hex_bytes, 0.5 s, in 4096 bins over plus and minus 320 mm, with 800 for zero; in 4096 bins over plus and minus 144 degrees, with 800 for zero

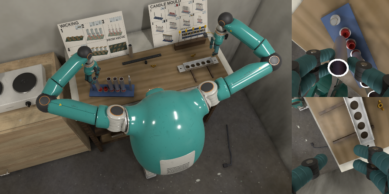R 375 1070 881, -1 100 1, 7 -1 100, 35, tips 0 -27 146, 12 26 147, -12 25 147. L -319 1140 738, 0 100 1, 52 -1 85, 16, tips 0 17 145, 12 -15 146, -12 -18 146. Base. Camera 2193, -2 88 47, 100 2 0

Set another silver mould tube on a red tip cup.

800800800800800800B8B80080080080080080080080080084085385B8167EF800FDC800800800800800800800800800800800800
